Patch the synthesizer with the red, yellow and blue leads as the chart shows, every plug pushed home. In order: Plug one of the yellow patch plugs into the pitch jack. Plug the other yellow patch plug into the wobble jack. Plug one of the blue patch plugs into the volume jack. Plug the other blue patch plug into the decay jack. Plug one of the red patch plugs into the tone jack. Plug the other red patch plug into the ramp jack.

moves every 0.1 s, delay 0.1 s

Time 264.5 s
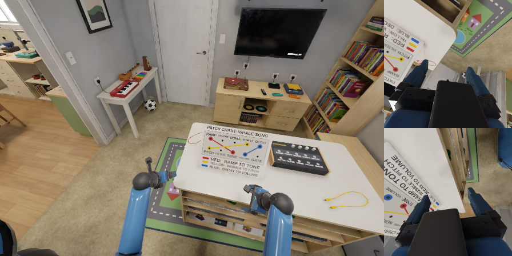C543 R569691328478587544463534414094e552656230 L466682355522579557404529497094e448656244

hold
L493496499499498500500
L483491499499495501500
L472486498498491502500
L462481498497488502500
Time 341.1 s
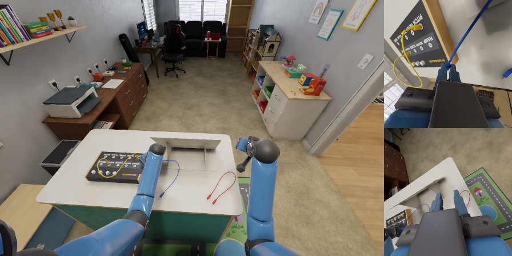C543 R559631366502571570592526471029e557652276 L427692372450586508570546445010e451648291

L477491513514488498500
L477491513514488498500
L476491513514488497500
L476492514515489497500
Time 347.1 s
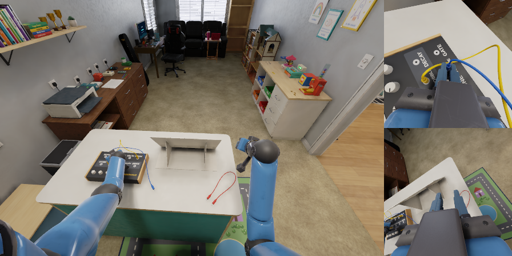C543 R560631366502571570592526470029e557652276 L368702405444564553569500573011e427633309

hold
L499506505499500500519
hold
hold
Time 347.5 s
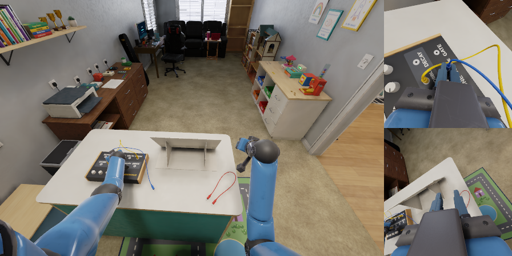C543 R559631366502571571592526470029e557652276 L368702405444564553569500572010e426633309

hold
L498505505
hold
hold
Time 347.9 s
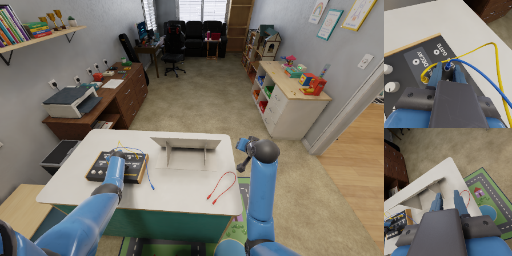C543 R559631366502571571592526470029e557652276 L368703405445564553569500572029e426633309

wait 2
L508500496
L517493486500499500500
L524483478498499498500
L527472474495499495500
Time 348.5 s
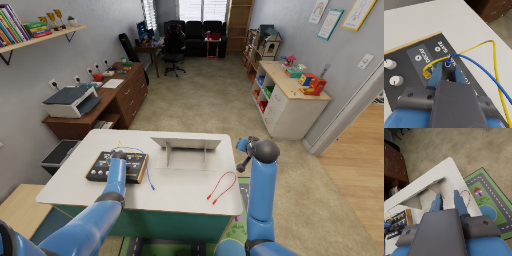C543 R560631365502571570592526470029e557652276 L371701401444565552569500573030e430639302

L531473470491500491500
L534479468488500488500
L536488470486500487500
L537497474485501487500
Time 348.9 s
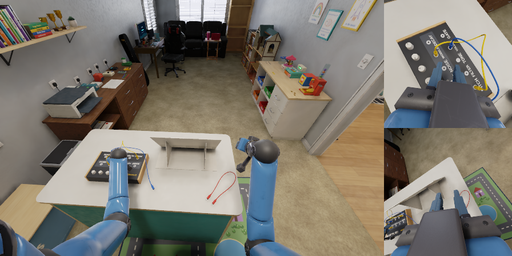C543 R559631366502571571592527470029e557652276 L384689388453577544568500573030e436648289

L537504478485502487500
L536508481486502487500
L536511484486503486500
L536513486485503486500
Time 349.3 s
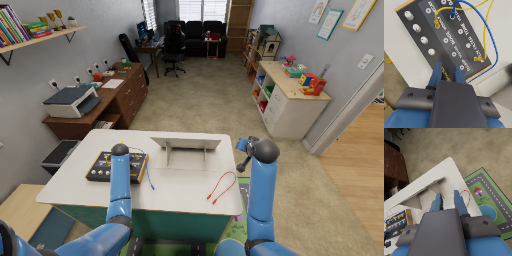C543 R559631366502571570592526470029e557652276 L401688376470592527570502571030e439649288

L536514488485502487500
L537515488485502487500
L537514488486503486500
L536514489486503486500
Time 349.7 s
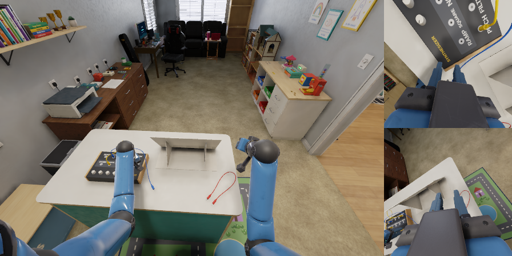C543 R559631366502571571592526470029e557652276 L417693370490599507574503568030e440647292

L536514489486503486500
L536513489486503487500
L529511491489503489500
L520509495492502492500
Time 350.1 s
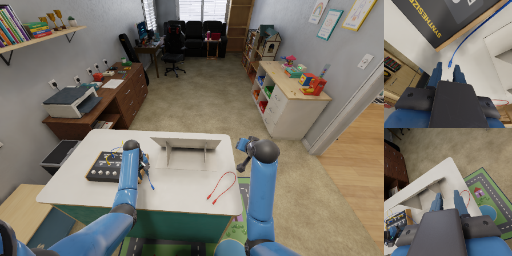C543 R559631366502571571592526470029e557652276 L433699364510598486577501564030e441645297

L510506498
hold
L500502502
hold
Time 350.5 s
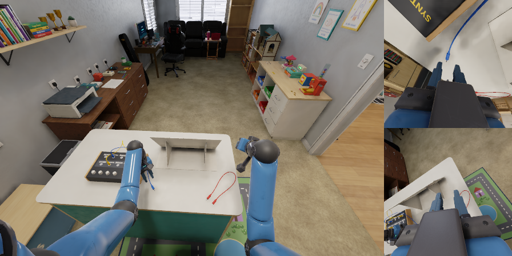C543 R559631366502571570592526470029e557652276 L438700362517596479578500562030e441644299

hold
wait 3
L499503503
hold
hold
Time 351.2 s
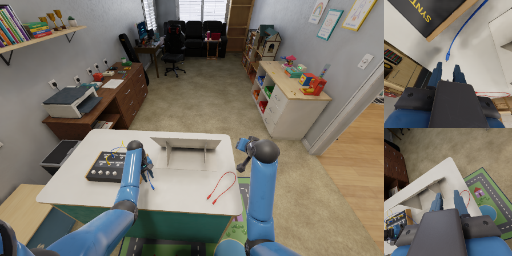C543 R559631366502571571592526470029e557652276 L438701362517596479578500562030e441643299

hold
L500507501497496496500
L500512501494491493500
L500514501492489492500
L499514501492490492500
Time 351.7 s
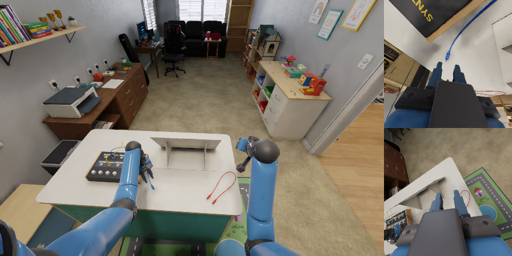C543 R559631366502571571592527470029e557652276 L438703362523594476574499567030e439642301

L499514502493490492500
L499514503494489493500
L500514503494489493500
L500516503494491493500
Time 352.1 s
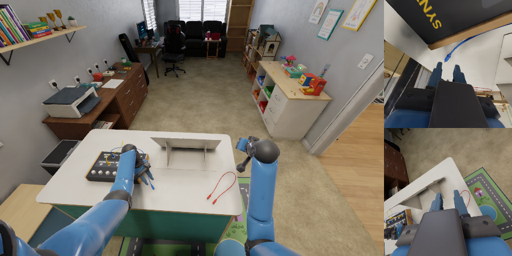C543 R560631366502571570592526470029e557652276 L438708361538588471562499579030e435637307

L505521501496494496500
L509526498
L508524499
L503518503
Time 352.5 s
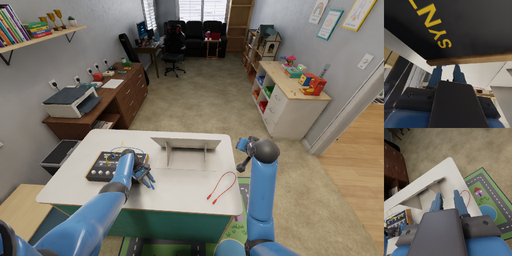C543 R560631366502571570592526470029e557652276 L441715359547583469554500584030e432633311

L500511505
hold
L499508505
hold
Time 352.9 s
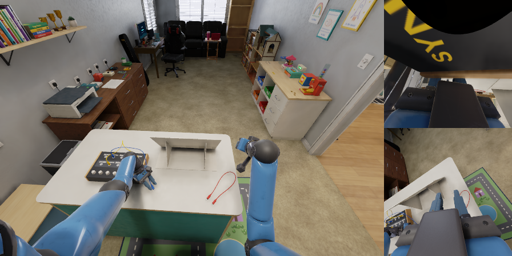C543 R559631366502571571592527471029e557652276 L441718359547583470554500584029e432632313

hold
L499508505500500500471
hold
hold
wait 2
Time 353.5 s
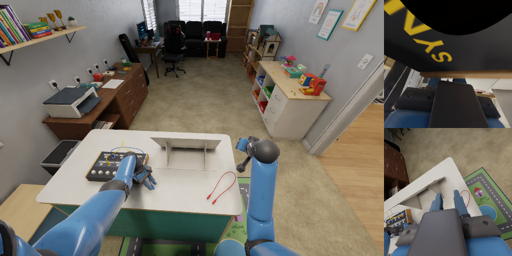C543 R559631366502571571592527470029e557652276 L441718359547583470554500584028e432631313

hold
hold
hold
L499494505500501500500
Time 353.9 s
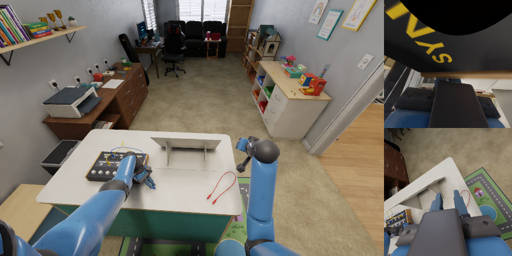C543 R559631366502571571592526470029e557652276 L441718359547583470554500584011e432631313

L496480505502502501500
L487469508507504503500
L479465512512507505500
L473468514514508507500
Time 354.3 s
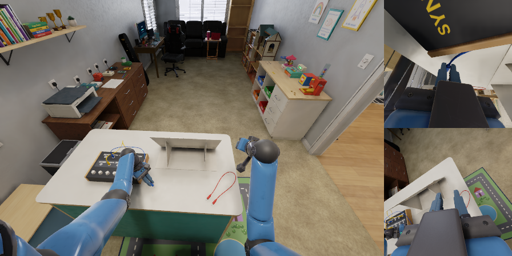C543 R559631366502571570592526470029e557652276 L439709360544586473557497582011e434638305

L470474514515508507500
L468479515515508507500
L467483515515508508500
L465485515516507508500
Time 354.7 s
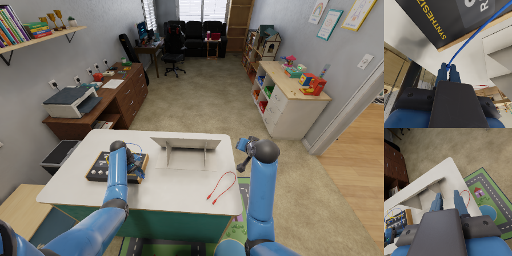C543 R559631366502571571592527471029e557652276 L426696366532594490567485572011e433642299

L465486514516507508500
L465487514516507508500
L465488514516507508500
L464489514515507508500
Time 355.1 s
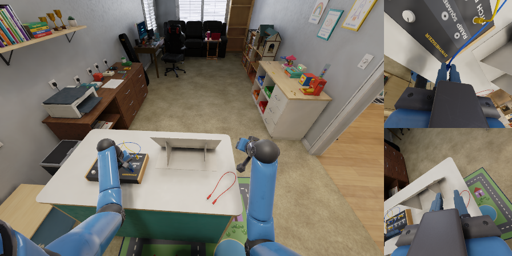C543 R559631366502571570592526470029e557652276 L411688371520597511577478560011e430644295

L464489514515507508500
L464489514516507508500
L465490514516507509500
L465491513515506509500
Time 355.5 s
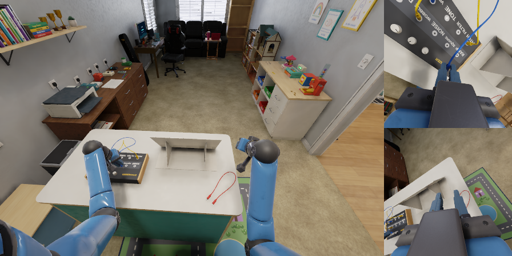C543 R559631366502571570592526470029e557652276 L395682376511594532586475545011e426644292

L465491513516506509500
L465493513516506509500
L465496513515506509500
L465499514515506510500
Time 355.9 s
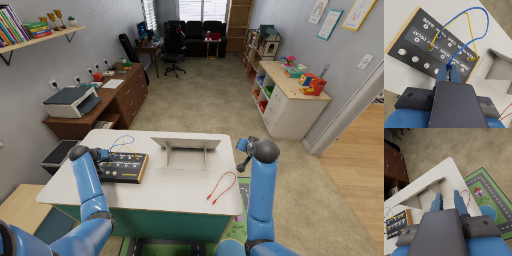C543 R559631366502571571592527471029e557652276 L380678382503585553593478530011e422645289

L465502513515505510500
L466506513515505510500
L467511512516504511500
L468520511515503512500
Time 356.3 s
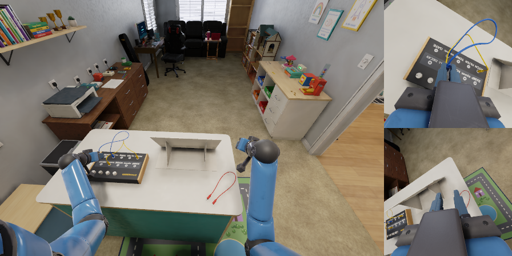C543 R559631366502571571592526471029e557652276 L364678387497571571598487517011e418644288

L471527510514503511500
L481529507509501507500
L492527503
L498517503
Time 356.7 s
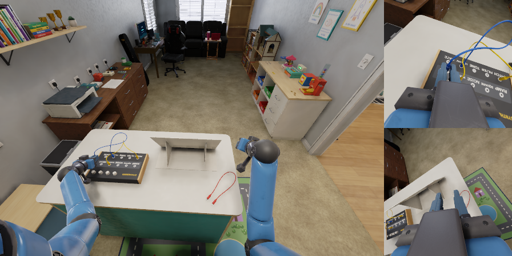C543 R560631366502571571592526471029e557652276 L353687390490555583599499512011e413642288

hold
hold
hold
hold
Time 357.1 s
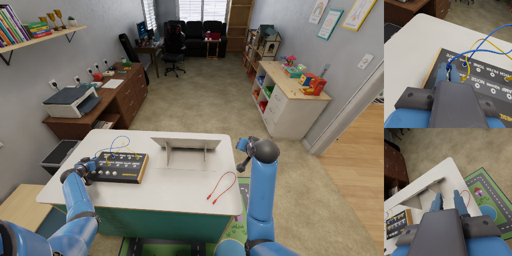C543 R559631366502571570592526470029e557652276 L352691390490554583599500512011e412641289

hold
hold
L500513502
L500522502
L499520503
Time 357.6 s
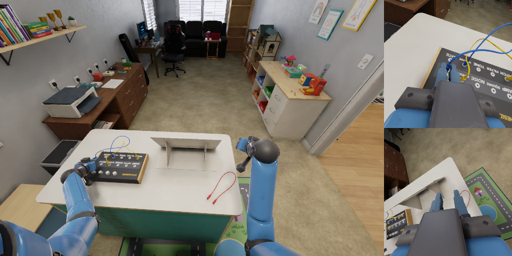C543 R559631366502571571592526470029e557652276 L352693390490555583599500512011e412640289

L498515503
L499512503
L499511502
L498510502
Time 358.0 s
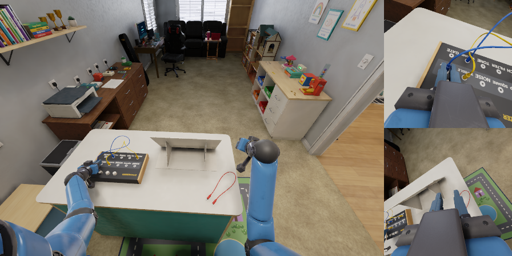C543 R560631366502571570592526470029e557652276 L353699390490554583599500512011e410638291

L498511503
L498511503
hold
L498507502499500500500
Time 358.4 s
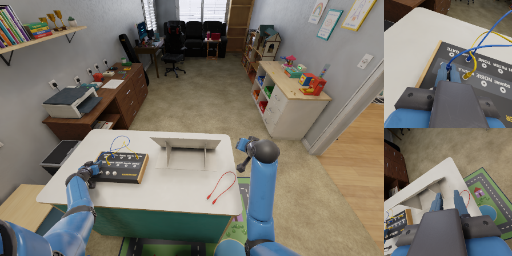C543 R559631366502571571592527471029e557652276 L352700391490554584599500512011e409637293

L498507502
L498508502
L498512503
L498517503
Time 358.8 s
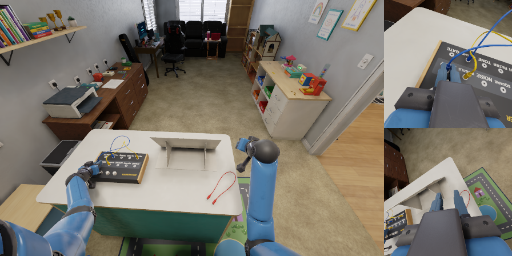C543 R559631366502571571592527470029e557652276 L352700391490554584599500512011e409637293

L498519503497500500500
L498521503495500499500
L498517505493500499500
L498516505492500499500
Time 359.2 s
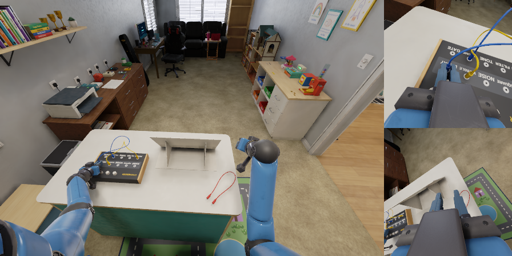C542 R559631366502571571592527471029e556652277 L352702392490554583599500512011e406635295

L498511505
L499507504498500499500
L499505504
hold
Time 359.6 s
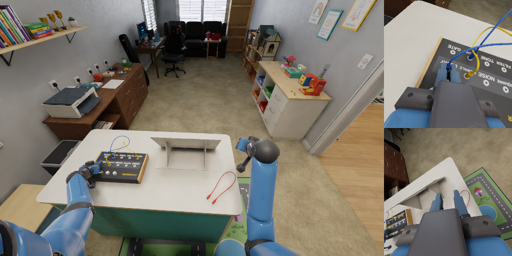C542 R559631366502571571592527471029e556652277 L352702391490559580599501512011e408636295

L498505504500500500500
hold
hold
L499506504500500499519
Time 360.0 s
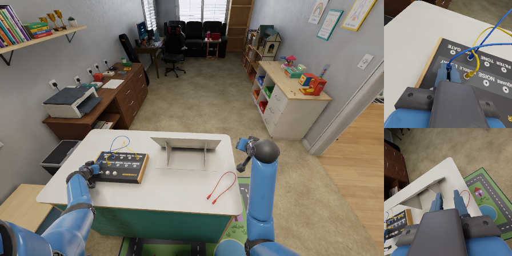C543 R559631366502571571592527471029e557652276 L352702391490559580599500512011e408636295

L499507504
hold
hold
hold
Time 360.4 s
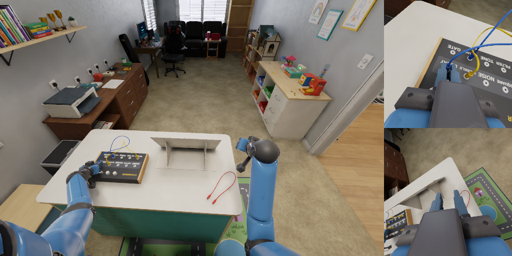C543 R559631366502571571592527471029e557652276 L353703391490559580599500512019e408636295

L497504504
hold
hold
hold
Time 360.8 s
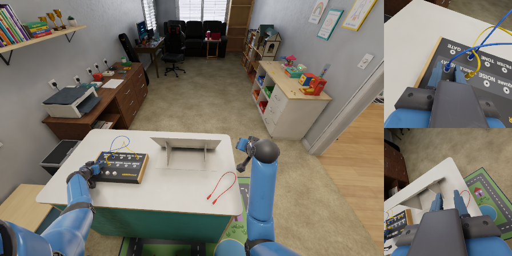C543 R560631366502571570592526470029e557652276 L353703391490559580599500512030e408635294

hold
hold
hold
hold
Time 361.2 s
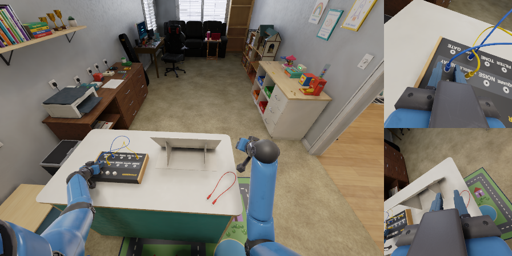C543 R559631366502571571592526470029e557652276 L353703391490559580599500512030e408635294

hold
L498503502
hold
hold
L499504503
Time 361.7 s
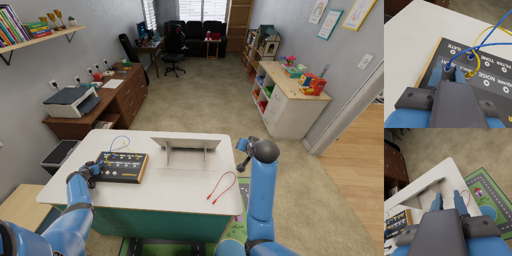C543 R559631366502571571592526470029e557652276 L352703391490559580599500512030e408636294

hold
R499507502498500501500 L500500497500501500500
R496516503494500503500 L501494487499501500500
R494527505489500504500 L500485481500499500500
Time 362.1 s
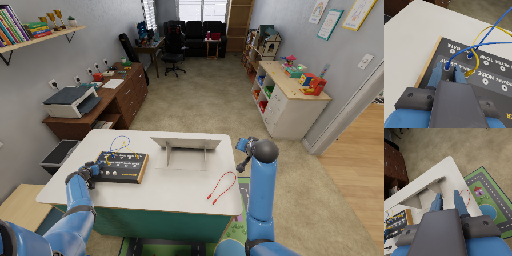C543 R559633366501573569591527470029e557652276 L353702389491559580599500511030e409637293

R492536506485499506500 L498474482504496499500
R490540506483499507500 L491474479503493500500
R490540506482500507500 L481482472497491503500
R489539505482500507500 L472490470492490506500
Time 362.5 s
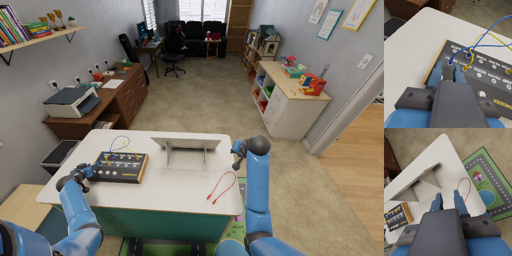C543 R555648368494586550589528464029e557650280 L350691378484558580598500519030e417646282

R489538504482500507500 L467497475490490507500
R490537502482500506500 L464501479489489507500
R490535502482500506500 L464503481489488507500
R489534501482500506500 L465503482489489508500
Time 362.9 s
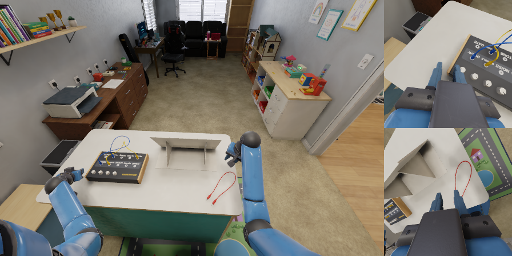C543 R551662368486595528587526458029e557647286 L338689367468565569594512532030e417647278

R490534498482501506500 L466504482488489508500
R490533496482501507500 L470503485490490507500
R490531496482502507500 L478502489493492505500
R490531494482502506500 L487503494495495503500
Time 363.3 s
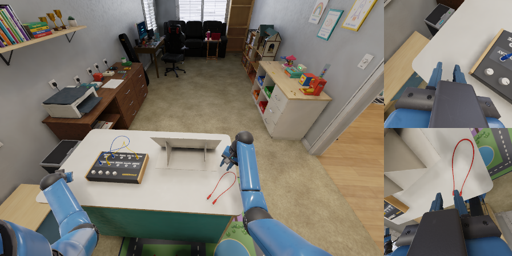C543 R546679366475597498584521449029e558643293 L322689358450571550585530544030e414645281

R490530492483502506500 L494502499
R489530490483504505500
R489530488483505505500
R488530486483505506500
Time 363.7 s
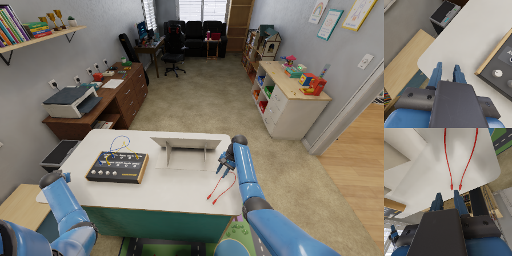C543 R541691361466590473579512440029e558639300 L320689357447571546583532546030e413644282

R487531484482506505500
R488528486485506504500
R491522490489504503500
R495515495493503501500
